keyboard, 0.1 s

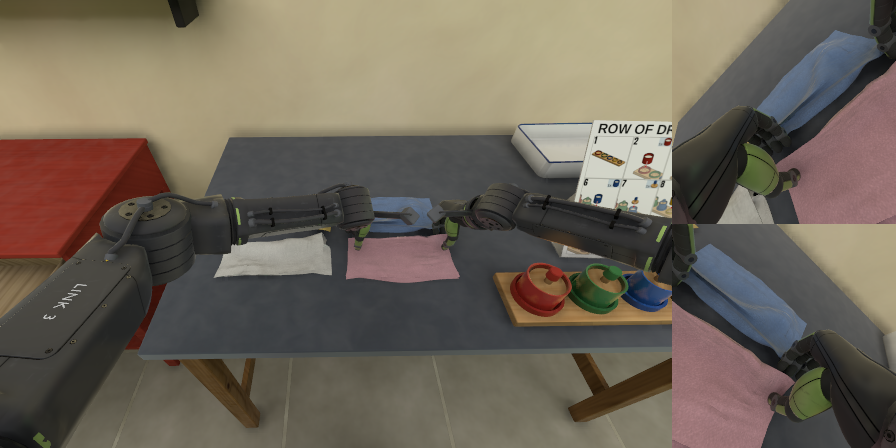R 250 550 482, -1 100 0, -10 0 100, 31, tips 15 24 124, 21 69 125, 4 70 126, -13 69 121, -28 72 109. L 53 551 482, 0 100 1, -11 1 -99, 31, tips 15 -24 124, 21 -70 125, 4 -69 125, -12 -70 122, -28 -72 109. Base. Head 0 46. Camera 575, 0 72 69, 100 0 0

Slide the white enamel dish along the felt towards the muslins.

R> a1 r7 w2 L> r7 w1 x1
